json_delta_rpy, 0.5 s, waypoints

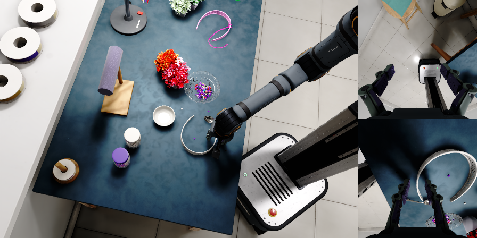R 346 -277 25, -7 -5 -100, 62 -78 0, 38. L 641 216 239, 0 0 -100, 0 -100 0, 106. Camera 727 -102 1097, -26 -27 -93, -83 55 8

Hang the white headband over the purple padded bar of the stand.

{"right": {"position": {"x": -0.2, "y": 0.0, "z": -0.8}, "rotation": {"roll": 0.0, "pitch": -0.5, "yaw": -0.1}, "grip": 0.00}, "left": {"position": {"x": 0.2, "y": -0.6, "z": 0.2}, "rotation": {"roll": 0.0, "pitch": -0.1, "yaw": 0.0}}}
